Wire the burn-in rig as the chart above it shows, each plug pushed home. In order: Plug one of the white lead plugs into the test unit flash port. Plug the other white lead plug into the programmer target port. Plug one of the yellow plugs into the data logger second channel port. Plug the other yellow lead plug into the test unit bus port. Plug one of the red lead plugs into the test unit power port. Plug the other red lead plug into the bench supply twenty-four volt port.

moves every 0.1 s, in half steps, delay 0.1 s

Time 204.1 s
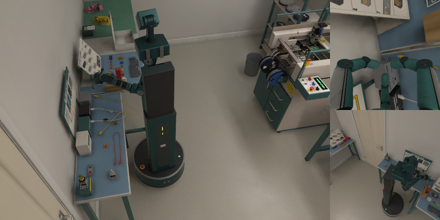C548 R338889674442577527559563450030t500477637i520511637m480512637e446870635

B454500499
B446500499
B445500499
B452500500
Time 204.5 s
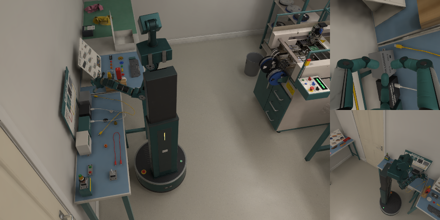C548 R344888655442577528559563450030t500477637i520511637m480512637e452870616

B464500500
B480500500
hold
hold
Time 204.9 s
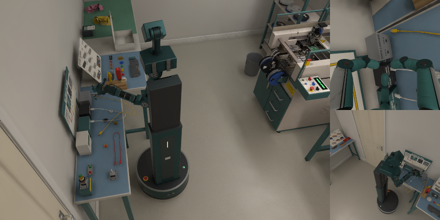C548 R349888642442577528559563450030t500477637i520511637m480512637e455870606

hold
hold
hold
hold
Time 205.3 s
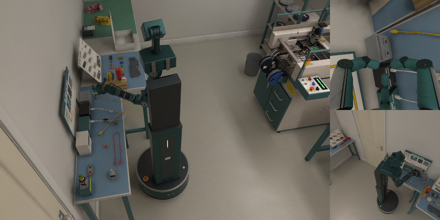C548 R348889644442577528559563449030t500477637i520511637m480512637e455870606

hold
hold
hold
R500506500
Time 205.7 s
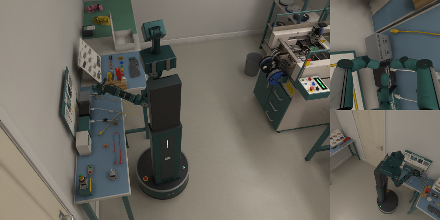C548 R348889644442577528559563450030t500477637i520511637m480512637e455870606

R502518499e500518500
R502532499e500534500
R500536500e498540501
R498524501e498528501
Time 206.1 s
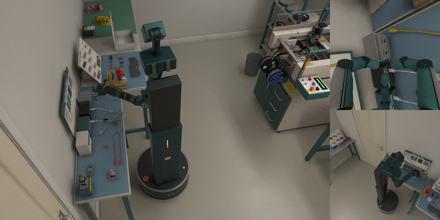C548 R349893643442577528559563450030t500477637i520511637m480512637e455876606

hold
hold
hold
hold
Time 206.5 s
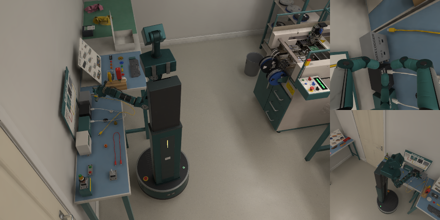C548 R348895644442577528559563450030t500477637i520511637m480512637e455877606

hold
R499504503501504502500
R499504506504508507500
R497506507508510512500
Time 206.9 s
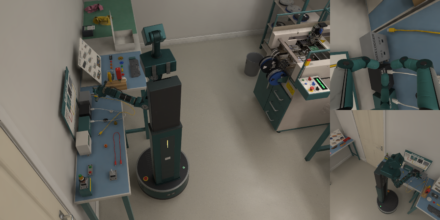C548 R348896644442576529558564449030t500477637i520511637m480512637e455877606

R495508511511512517500
R494512513512510518500
R493512514515508519500
R492514520517502518500
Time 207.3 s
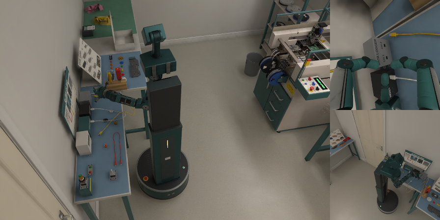C548 R347897647436566539546574450030t500477637i520511637m480512637e457878605

R489516524518494517500
R486520533518488509500
R480528542514482500500
R469542566506474484500
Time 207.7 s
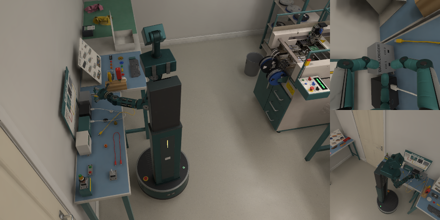C548 R344901652429555544541583463030t500477637i520511637m480512637e456877607

R459552587499468469500
R459552590493468464500
R464550579490470463500
R475546557490480471500
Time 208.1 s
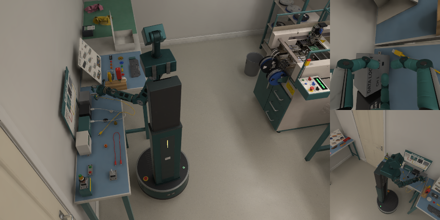C548 R336912668434570528565571473030t500477637i520512637m480512637e442870621

R484538537490490478500
R493536514493498483500
R498530504497502488500
R501520497
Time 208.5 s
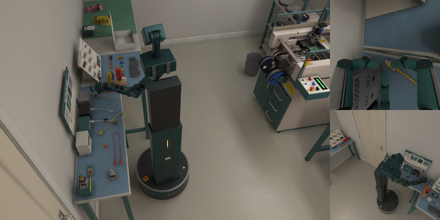C548 R334920675445581519577559474030t500477637i520512637m480512637e433864627

hold
hold
R500500500
hold
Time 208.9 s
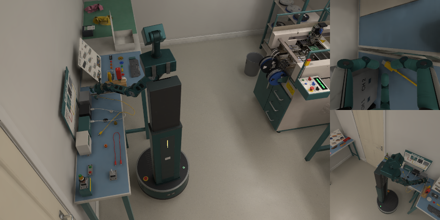C548 R334922675446582519577558473030t500477637i520511637m480512637e433863627

hold
R499506498
R497510499
R498516501
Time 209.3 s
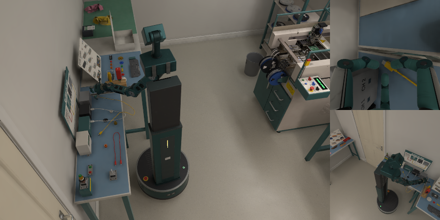C548 R334923674446582519577558473030t500477637i520512637m480512637e432863628

R500518500
R500518500
R500516500
R501512502
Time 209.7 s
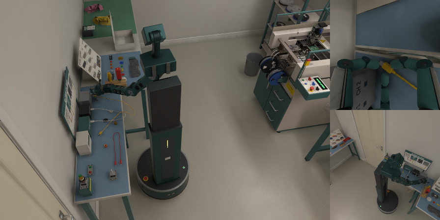C548 R333926675446582519577558473030t500477637i520512637m480512637e430861629

R501508502
hold
R501504502499500498500
Ri501501500
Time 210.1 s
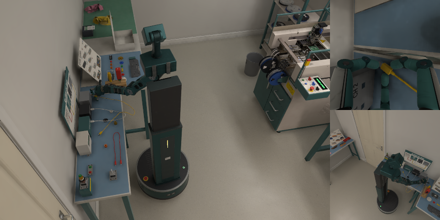C548 R333927675446582519577558473030t500477637i520511637m480512636e429860630

hold
R502504499t500503500i498499500m502499500
Rt500505500i496498500m504498500
Rt500505500
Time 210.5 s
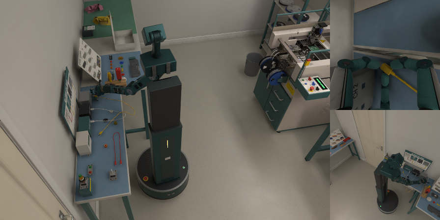C548 R333927675446582519577557473026t500479637i518511636m481511636e429860630

Rt500504500i496498500m504498500
Rt500504500i496498500m504498500
Ri496498500m504498500
Rt500504500i501500500m499500500
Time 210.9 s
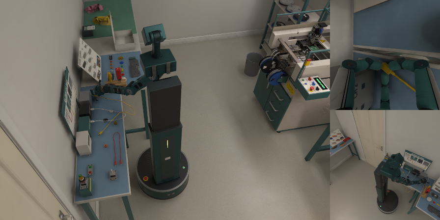C548 R333927675446582519577557473018t500484637i515509637m484509637e429860630

Rt500504500
Rt500504500
Rt500504500
Rt500504500
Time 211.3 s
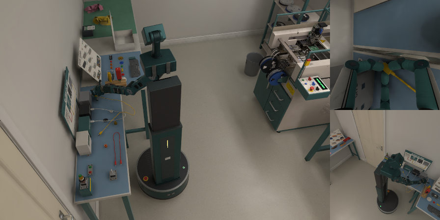C548 R333927675446582519577557473015t500489637i516509636m484509636e429860630

Rt500505500
Rt500503498i496498498m505497498
Rm505497497
hold
Ri496497497
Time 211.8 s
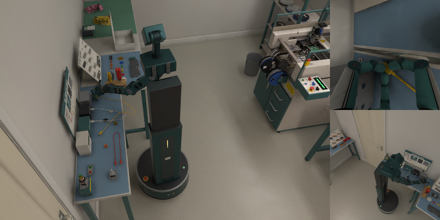C548 R333927675446582519577557473012t500493635i515509636m485509636e429860630

Ri495497497m505497497
Ri494497496m506497496
Rt500501500i493496496m507496496
Rt500501499i493496495m508496495
Rt500502499i492495495
Ri491495494m509495494
Ri490495493m510495493
Ri490494493m511494493
Rt500502499i489494492m511494492
Ri488493491m512493491
Ri487493491m513493490
Rt500502499i487493490
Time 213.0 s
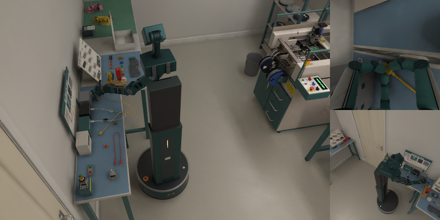C548 R333927675446582519577557473010t500495633i515509636m485509636e429860630

Ri486492489m514492489
Ri485492488m515492488
Rt500502500i484492488m516492488
Rm517492487
Ri483491487m517491486
Rt500503499i482491485m518491485
Ri482491485m519491484
Ri481490484m519490483
Rt500503499i480490483m520490483
Ri480490483m521490482
Rt500503500i479490482m521490481
Ri478490481m522489480
Ri478489480m523489479
Rt500503500i477489479m523489478
Ri477489478m524489477
Ri476489477m524489476
Rt500504500i476489477m525488476
Ri475488476m525488475
Ri475488475m526488474
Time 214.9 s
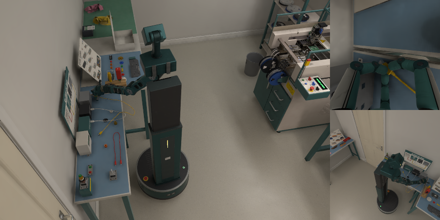C548 R333927675446582519577557473008t500499631i515509636m485509636e429860630

R503504501i474488474m527488473
Ri473488473m527488472
Rt500501502i473487472m528488471
Ri472487471m528487470
Ri472487470m529487469
Rt500502502i471487469m529487468
Ri471487467m529487467
Ri470486466m530486466
Ri470486465m530486465
Ri470486464m531486464
Ri469486463m531486463
Ri469486462m531486462
Ri469486462m531486461
Ri469486461m531486461
Ri469486461m531486461
Ri469486462m531486462
Ri469486462m531486461
Ri469486461m531486461
Ri469486461m531486461
Rt500516493
Rt500522483
Rt500520484
Rt500511489i471483462
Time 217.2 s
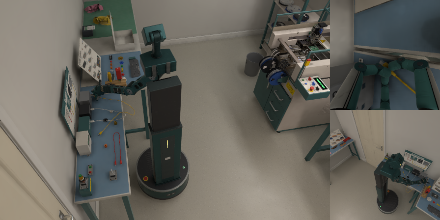C548 R333927675446582519577557473018t500516621i515509635m484509635e429860630

hold
hold
hold
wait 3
R503498501
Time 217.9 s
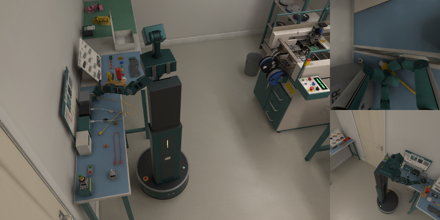C548 R333927675446582519577557473022t500522614i515509635m484509635e429860630

R503494501501498502500
R503486501
R503478501499498503500
R504474499
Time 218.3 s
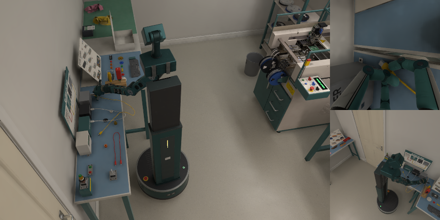C548 R334926675445582518577558474022t500522614i515509635m484509635e431862629

R506476498499498498500
R508474487501482497500
R516476473501462497500
R520480465499452498500
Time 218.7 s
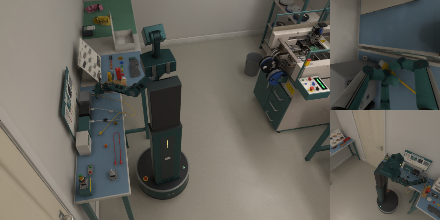C548 R335920673445582513580557481022t500522614i515509635m484509635e436865628

R518484466500452500500
R513486472498460501500
R507488478498470501500
R505494489498482501500
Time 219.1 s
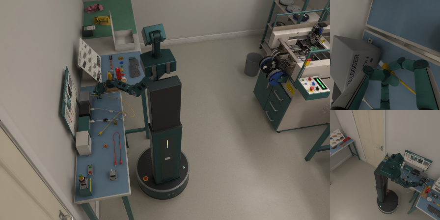C548 R339917666443582496582557506022t500522614i515509635m484509635e437865631

R502500496
hold
hold
hold
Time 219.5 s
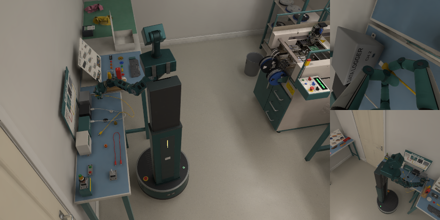C548 R339917665443582492581557510022t500522614i515509635m484509635e437864632

R501500497 B501500500
R501500494 B503500500
R502500489 B505500500
R503500486 B507500500
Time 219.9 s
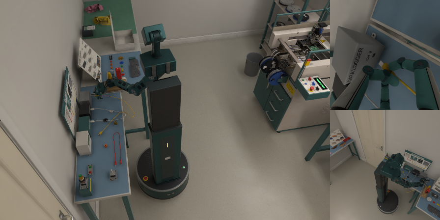C548 R339917665443582493581557510022t500522614i515509635m484509635e438865632

R505502482 B509500500
R507500481 B511500500
R509500477 B513500500
R509500475 B514500500
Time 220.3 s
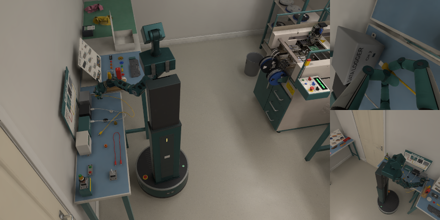C548 R339917665443582493581557510022t500522614i515509635m484509635e439868633

R508502473 B515500501
R509500470 B516500501
R509500467 B516500500
R511500469 B516500500
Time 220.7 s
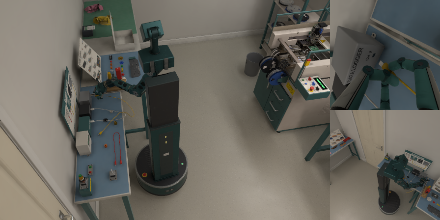C548 R339917664443582492581557510022t500522614i515509635m484509635e441871635

R511500469 B517500500
R509498467 B517500500
R509500470 B516500500
R508502473 B514500500
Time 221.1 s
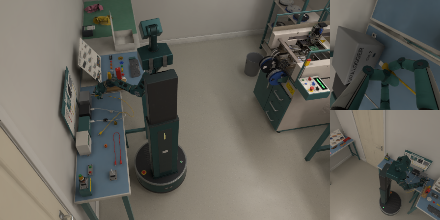C548 R339917665443582492581557510022t500522614i515509635m484509635e442873637

R507500474 B514500500
R508498476 B512500500
R507498478 B511500501
R506500484 B509500501
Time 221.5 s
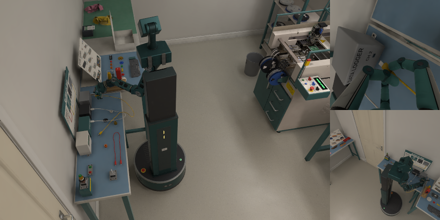C548 R339917665443582492581557510022t500522614i515509635m484509635e444875639

R506500487 B507500500
R503500491 B505500500
hold
hold
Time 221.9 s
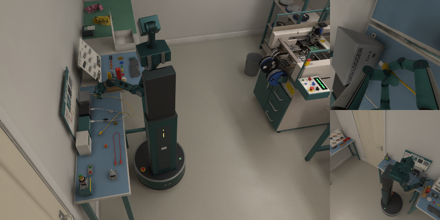C548 R339917665443582492581557510022t500522614i515509635m484509635e444875640

hold
R489504495
R478508493
R473508492
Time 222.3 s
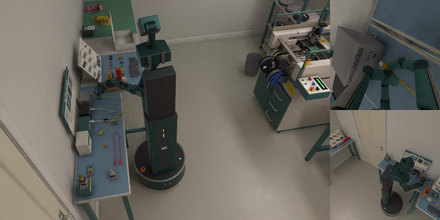C548 R337918664443582492581557510022t500522614i515509635m484509635e442875640

R477508494
R487506494
hold
hold
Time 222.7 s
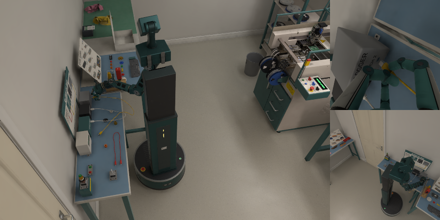C548 R333919663443582492581557510022t500522614i515509635m484509635e440874641

hold
hold
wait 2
R493500500
R487500502
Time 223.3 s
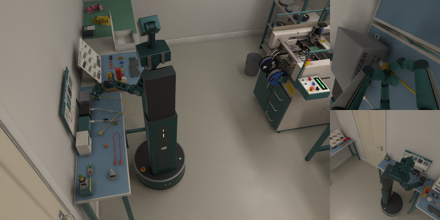C548 R333919663443582492581557510022t500522614i515509635m484509635e439874641

R486498500
R487498499
hold
hold
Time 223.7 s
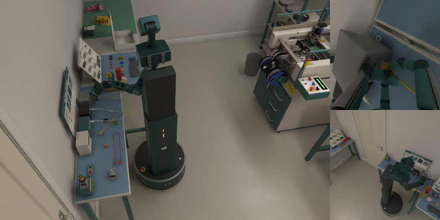C548 R331919662444582492582557510022t500522614i515509635m484509635e437873641

hold
hold
hold
R494500499
R492500498
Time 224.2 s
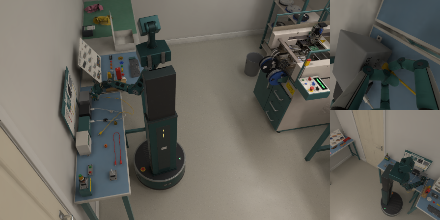C548 R331919662443582492581557510022t500522614i515509635m484509635e437873641

hold
hold
hold
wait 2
Rt500504495
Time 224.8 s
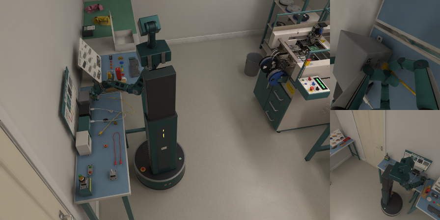C548 R330919662443582492581557510022t500522613i515509635m484509635e437872642

Rt500507491
Rt500509489
hold
R493498500
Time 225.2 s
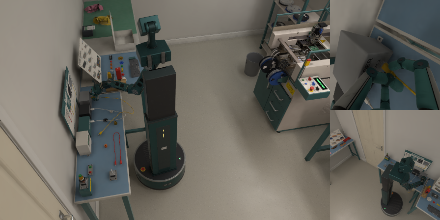C548 R330919662443582492581557510028t500531603i515509635m484509635e437872642

R490498499
R487498499
R484498498
R484498498
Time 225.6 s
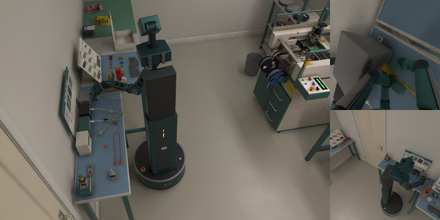C548 R329919662444582492582557510029t500532602i515509634m484509635e435872642

hold
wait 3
R492498498
R496500501
hold
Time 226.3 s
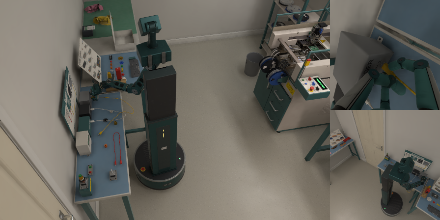C548 R329919662444582492582557510029t500532602i515509634m484509635e436872642

hold
hold
Rt500498505i493496493m509495491
Rt500498504i512507509m489506509
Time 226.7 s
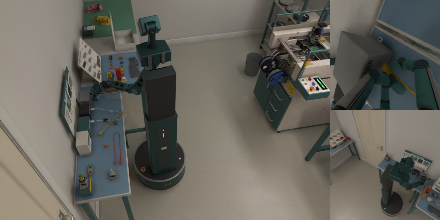C548 R329919662443582492581557510029t500532602i515509634m484509635e436872642

Ri508505508m493504508
R497500499502500499500t500499501i505503507m496502507
Ri497498505m503498505
Ri493496504m506496504
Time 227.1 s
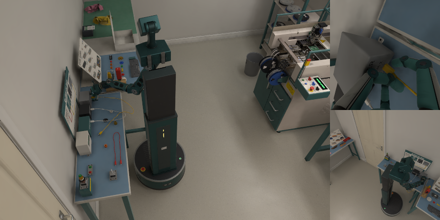C548 R329919662444582493582557510037t500530606i522513642m478512642e435872642

Rt500498498i495497504m504498504
Rt500500501i498499505m501499505
Ri500500505m499500505
Rt500501503i502501505
